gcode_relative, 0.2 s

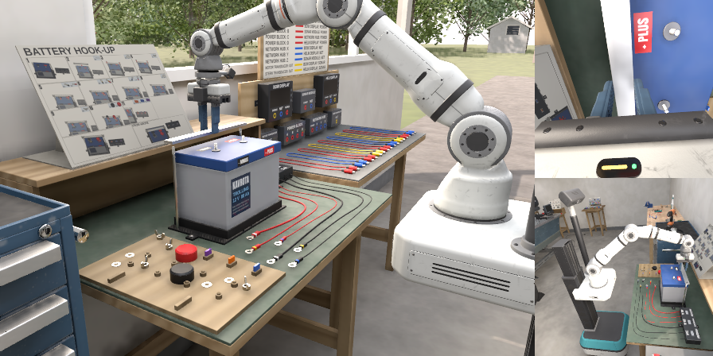R 730 40 248, 0 1 -100, -100 0 0, 27. Base. Camera -48 1008 487, 50 -82 -30, -85 -52 1

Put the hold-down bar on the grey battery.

G91 G1 X-1.0 Y0.3 Z-0.9 A0.0 B0.0 C0.0 S15.9
